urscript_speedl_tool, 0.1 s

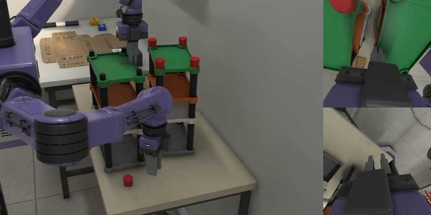R -14 670 855, 0 100 0, -36 0 -93, 22. L -92 474 1187, -1 100 -1, -95 -1 -32, 3. Base. Camera 821, 1 49 87, 100 -1 0

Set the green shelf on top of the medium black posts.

speedl(in_tool([0.000, 0.000, 0.000, 0.00, 0.00, 0.00]), a=5) # right
rq_move(196) # right
speedl(in_tool([0.003, -0.003, 0.008, 0.03, -0.04, 0.01]), a=5) # left
rq_move(196) # left
set_base([0.000, 0.000, 0.00])
